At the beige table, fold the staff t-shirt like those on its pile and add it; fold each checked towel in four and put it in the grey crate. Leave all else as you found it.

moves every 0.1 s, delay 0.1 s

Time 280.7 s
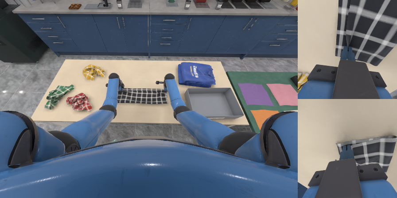C562 R540710380500599511498511401002e549637296 L433710381500599511498511401003e441636297 E500562

R500500507 L500500507
R501499509499500500500 L500500509499500500500
R501499508498500500500 L499500508498500500500
R501499508 L499499508
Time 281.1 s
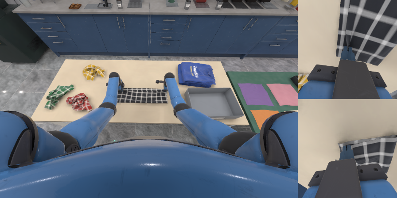C562 R540711382500600509498509400002e548634299 L433711383500600509498509400003e441633301 E500562

R501500507499500500500 L499499507499500500500
R501500503 L500500502
R500500498 L500500498
R500500495 L500501495
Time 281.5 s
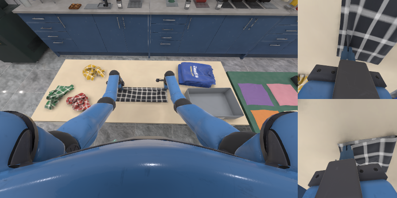C562 R540711385500600507498507400002e548630304 L433711386500600507498507400003e440629305 E500562

R500500494 L500500495
L500500496
hold
hold
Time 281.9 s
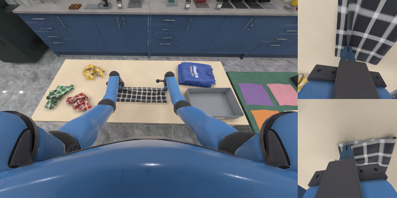C562 R540711383500600507498507400002e548632302 L433711384500600507498507400003e440631303 E500562

hold
hold
R500499501500500500538 L500499501500500500537
R500499503 L500499503
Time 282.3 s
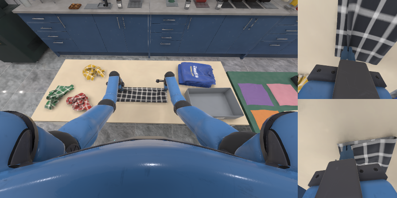C562 R540711383500600507498507400002e548632302 L433711384500600507498507400003e440631303 E500562

R500499503 L500498504
R500499503 L500498504
R500498504 L500499503
R500498503 L500499502
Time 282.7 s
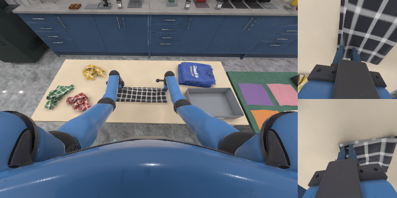C562 R540711385500600507498507400020e548631304 L433710386500600507498507400035e440629305 E500562

hold
L500499501
hold
R500500500
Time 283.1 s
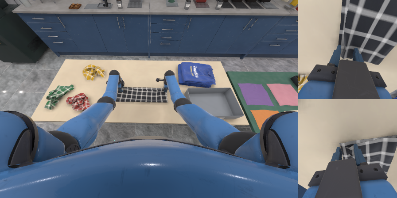C562 R540710385500600507498507400040e548630305 L433710386500600507498507400040e440628306 E500562

hold
R500499501 L500500501
R500499507504500500500 L500499507504500500500
R500499514508500500500 L499498515508500500500
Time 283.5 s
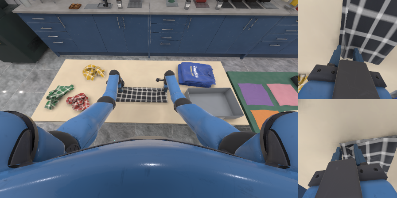C562 R540710386500600507498507400040e548629305 L433710387500600507498507400040e440628307 E500562

R501499516510500500500 L498498517510500500500
R501498516510500500500 L498498517510500500500
R500499510506500500500 L499499510506500500500
hold
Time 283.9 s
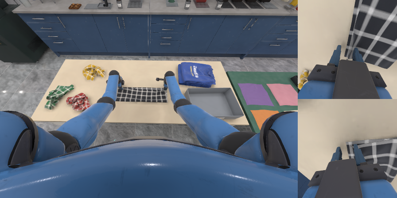C562 R541710392500598520498520402040e548631304 L432710394500598521498521402040e440629306 E500562

hold
R500499500
R500497500500500500515 L500498500
R499489501 L498490502
